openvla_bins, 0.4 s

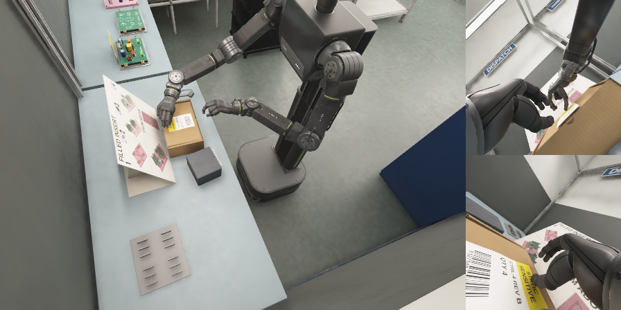R -281 -133 1073, -18 91 37, -11 35 -93, 32, tips 12 18 104, 20 62 105, 5 62 105, -8 34 55, -18 33 50. L -116 -186 1095, -85 45 29, 48 40 78, 18, tips 12 -24 104, 20 -54 105, 5 -55 105, -9 -34 55, -18 -33 50. Base. Camera 1839, 7 -50 -86

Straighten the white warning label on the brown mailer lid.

128 128 128 128 128 128 152 128 127 128 128 128 128 128 128 128 128 128 128 128 128 128 172 146 113 128 128 128 58 128 128 128 128 128 128 128 128 128 128 128 128 128 128 128 128 128 128
